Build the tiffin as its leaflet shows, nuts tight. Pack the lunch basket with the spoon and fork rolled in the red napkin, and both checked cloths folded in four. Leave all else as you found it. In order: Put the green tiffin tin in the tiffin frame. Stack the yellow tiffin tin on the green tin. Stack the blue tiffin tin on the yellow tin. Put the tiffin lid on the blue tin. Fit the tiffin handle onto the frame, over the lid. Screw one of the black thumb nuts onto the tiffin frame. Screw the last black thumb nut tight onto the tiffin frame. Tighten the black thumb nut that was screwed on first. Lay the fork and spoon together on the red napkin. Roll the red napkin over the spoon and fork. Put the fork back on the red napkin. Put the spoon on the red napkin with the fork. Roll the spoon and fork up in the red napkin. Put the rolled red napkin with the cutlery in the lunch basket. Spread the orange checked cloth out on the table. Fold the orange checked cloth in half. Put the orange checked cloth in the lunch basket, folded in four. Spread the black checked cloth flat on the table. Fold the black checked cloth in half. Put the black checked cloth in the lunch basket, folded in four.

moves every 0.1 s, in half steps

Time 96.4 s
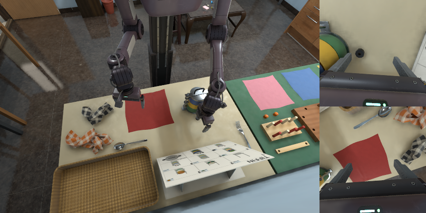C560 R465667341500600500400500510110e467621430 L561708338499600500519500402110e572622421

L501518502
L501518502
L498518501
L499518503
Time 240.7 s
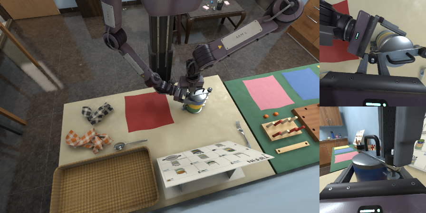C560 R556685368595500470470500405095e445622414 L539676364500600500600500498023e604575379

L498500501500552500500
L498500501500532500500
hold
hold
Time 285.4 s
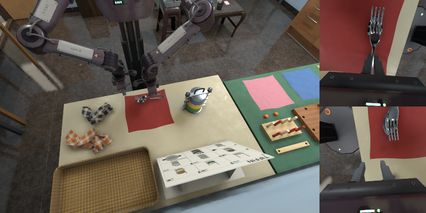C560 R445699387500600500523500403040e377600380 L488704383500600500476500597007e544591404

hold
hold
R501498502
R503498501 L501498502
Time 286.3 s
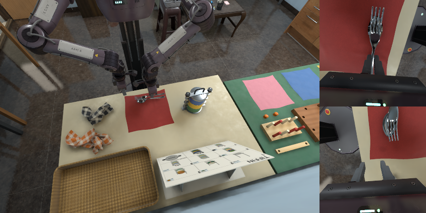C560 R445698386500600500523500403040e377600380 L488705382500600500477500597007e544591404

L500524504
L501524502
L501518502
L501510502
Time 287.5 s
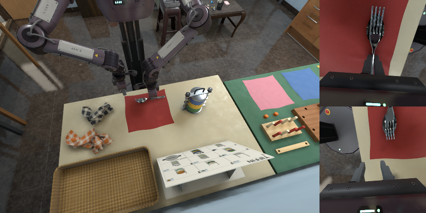C560 R445699386500600500523500403040e377600380 L488712382500600500477500597007e542595405

hold
hold
hold
hold
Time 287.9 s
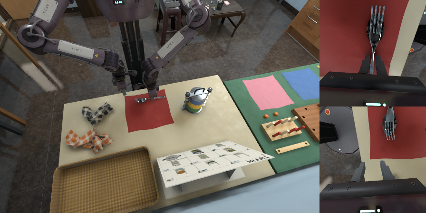C560 R445699386500600500523500403040e377600380 L488712382500600500477500597016e542595405

hold
hold
R501504502500500500490 L501488502
R504510498 L501476502
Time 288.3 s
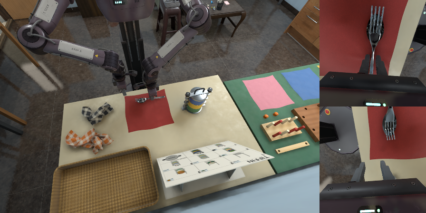C560 R445699386500600500523500403040e377601380 L488710382501600500477501597016e542595405

R504510498 L501472502e504480496
R504510498 L504474507501500502514
R504510498 L522482522
R504510498 L544490539
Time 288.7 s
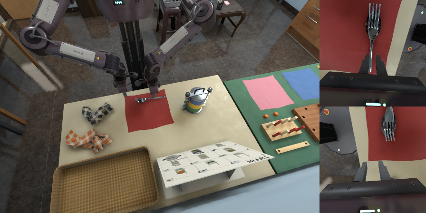C560 R446702385500600500523500403030e379602380 L492706385500600500477500597016e546591405

R504510500 L553496548
R504510500498498501500 L553496548
R505510497 L552496546e545486527
R503508496 L548496543e545492532
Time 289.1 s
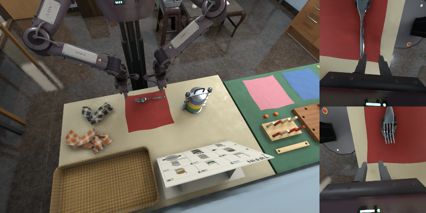C560 R447704385500600500524500403030e380603380 L503705395500600500477500597030e557588412

L528496526e529500523
R500500500 Le509504509
hold
R499500503
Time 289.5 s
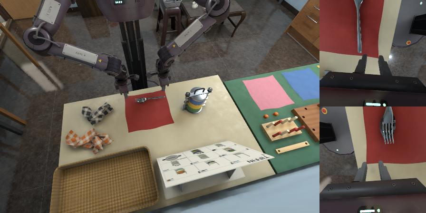C560 R447705384500600500524500403030e380603380 L506705397500600500477500597030e562588415

L499500503
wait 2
L499500503
L499500503
hold
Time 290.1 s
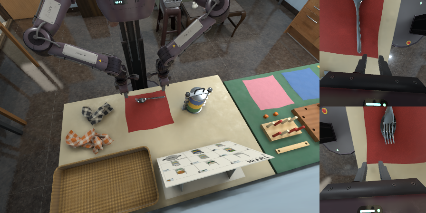C560 R447705384500600500524500403030e380603380 L506705398500600500477500597030e562589415

hold
R498514501 L503514501
R498528501 L506528499
R498532501e512510501 L505532497
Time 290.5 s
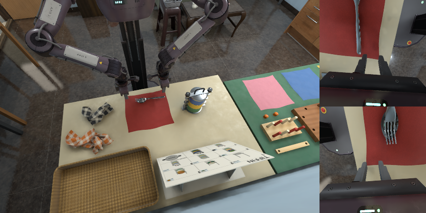C560 R447709384500600500524500403030e381605380 L507709397500600500477500597030e561590415

R499530498e513508498 L504530498e492524502
R500520500 L503522501e500526509
R501510502 L503510501e503520510
R501506502 L501504502
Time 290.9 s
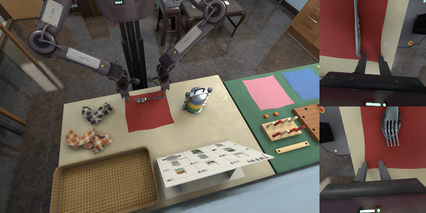C560 R447713384500600500524500403030e382606380 L507713397500600500477500597030e561595417

R499506503 L499506503
R499506503 L498506501
R498506501 L500506500
hold
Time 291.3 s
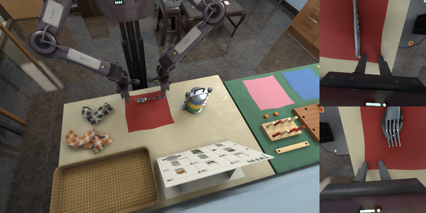C560 R447715384500600500524500403030e383607380 L507714397500600500477500597030e561596417

hold
L499502503
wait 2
R499502503500502500500
R501502502500502500494 L499504503500500500494
hold
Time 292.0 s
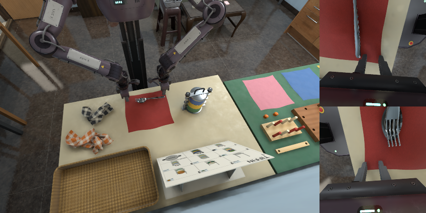C560 R447715384500600500523500403030e383607380 L507715397500600500477500597030e560596417

hold
hold
R498504501
hold
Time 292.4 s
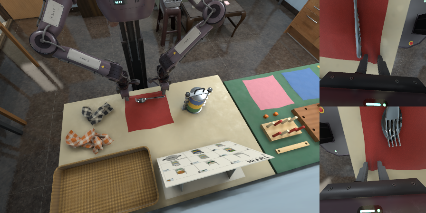C560 R447715384500600500523500403024e383607380 L507715397500600500477500597024e560596417

hold
R498504501500500500496 L499504503500500500496
hold
hold
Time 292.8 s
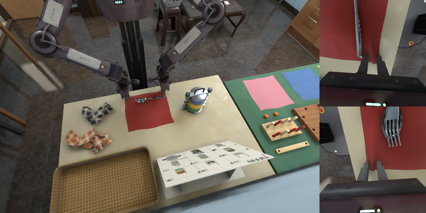C560 R447715384500600500523500403020e383607380 L507715397500600500477500597021e560596417

hold
R499504503500500500495 L501504502500500500494
hold
hold
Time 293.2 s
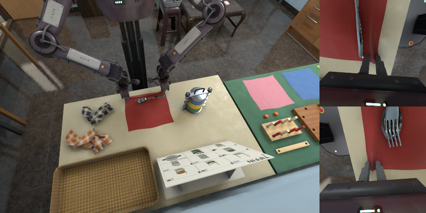C560 R447715384500600500523500403015e383607380 L507715397500600500477500597015e560596417

hold
R498504501500500500496 L501504502500500500496
hold
hold
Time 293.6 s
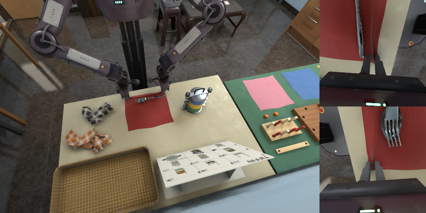C560 R447715384500600500523500403011e383607380 L507715397500600500477500597011e560596417

hold
R499504503500500500496 L500504504500500500496
hold
L502504504502500499503
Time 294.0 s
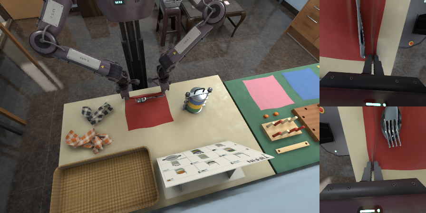C560 R447715384500600500523500403006e383607380 L507715397500600500477500597005e560596417

hold
R499504503500500500495 L500504504500500500495
hold
hold
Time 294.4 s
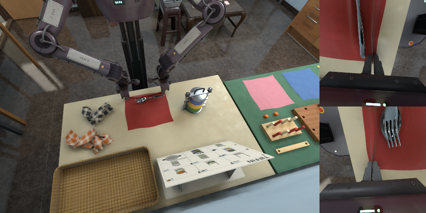C560 R447715384500600500523500403002e383607380 L507715397500600500477500597006e560596417

hold
hold
hold
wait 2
R500494500 L501494502
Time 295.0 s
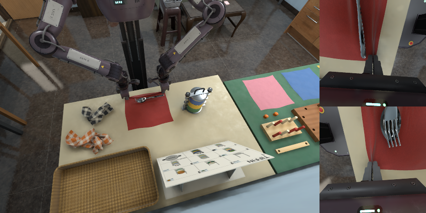C560 R447715384500600500523500403002e383607380 L507715397500600500477500597002e560596417

R499484498 L503484501
R499476498 L502478499
R500474500 L499476498
R501476497 L500474500
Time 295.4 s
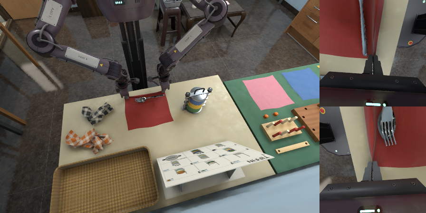C560 R447710383500600500523500403002e381605380 L507711396500600500477500597002e562594417

R501476497 L500476500
R500478496 L501478497
R502478495 L502478495
R501478493 L502478495
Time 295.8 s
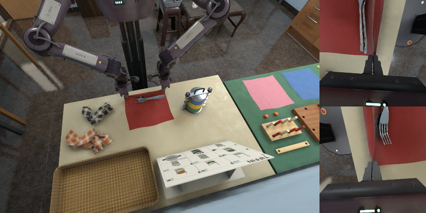C560 R448705382500600500523500403002e381603379 L507705395500600500477500597002e563591417

R501478493 L502478495
R501478493 L502478495
R501480493 L502482495
L501488497
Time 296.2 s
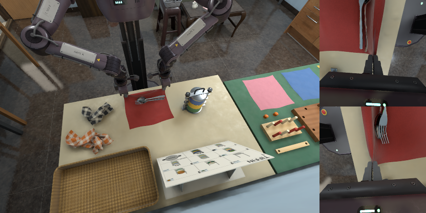C560 R448701380500600500523500403002e380601378 L508701394500600500477500597002e564589417

R500496500
hold
hold
hold
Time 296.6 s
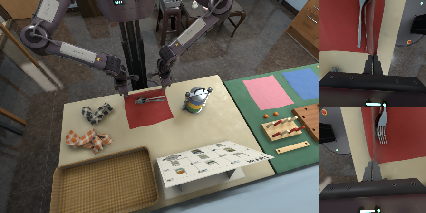C560 R448700380500600500523500403002e380601378 L508700393500600500477500597002e564589417

R497500513 L497500513
R494500523 L494500525
R493498526 L494500529e500498500
R493498526 L495498527
